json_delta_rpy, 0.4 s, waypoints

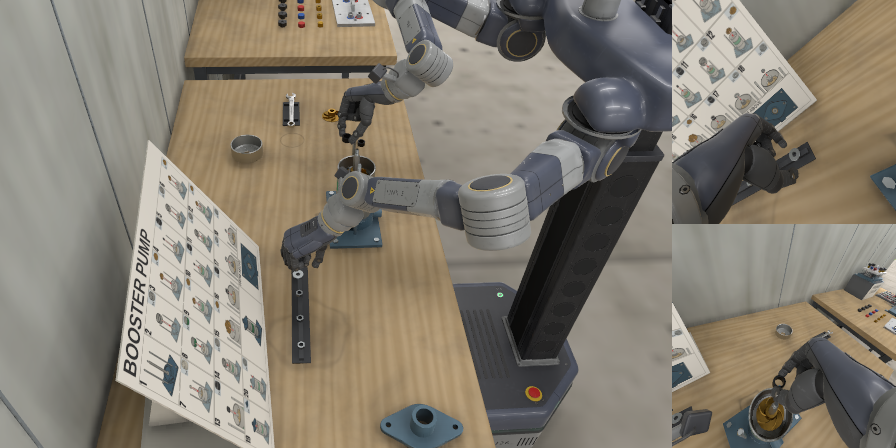R 480 -20 236, 32 22 -92, 58 -81 1, 8, tips 16 30 124, 16 60 126, 7 45 63, -11 43 57, -22 42 51. L 583 180 52, 0 -1 -100, -100 -2 0, 21, tips 15 -22 125, 15 -72 126, 6 -43 74, -10 -40 66, -22 -39 60. Base. Camera 588 984 959, -6 -71 -70, -100 7 2

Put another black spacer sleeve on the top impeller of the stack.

{"right": {"position": {"x": -21.2, "y": 19.4, "z": 0.6}, "rotation": {"roll": -0.1, "pitch": 0.1, "yaw": -4.7}, "grip": 0.00, "thumb": {"thumb_x": 0.5, "thumb_y": 8.0, "thumb_z": -2.0}, "index": {"index_x": 0.5, "index_y": -7.0, "index_z": -2.0}, "middle": {"middle_x": 0.0, "middle_y": 0.0, "middle_z": -0.1}, "ring": {"ring_x": -0.2, "ring_y": 0.1, "ring_z": -0.3}, "little": {"little_x": 0.4, "little_y": 0.0, "little_z": 0.1}}, "left": {"position": {"x": -0.1, "y": 0.3, "z": 0.2}, "rotation": {"roll": 0.0, "pitch": -0.1, "yaw": 0.0}, "thumb": {"thumb_x": -0.2, "thumb_y": 0.1, "thumb_z": 0.0}, "index": {"index_x": -0.2, "index_y": 0.3, "index_z": -0.1}, "middle": {"middle_x": -0.4, "middle_y": -0.3, "middle_z": -0.1}, "ring": {"ring_x": 0.0, "ring_y": 0.1, "ring_z": 0.0}, "little": {"little_x": 0.2, "little_y": 0.0, "little_z": 0.1}}, "base": {"forward": 0.1, "left": 0.0, "turn_left": 0.0}}
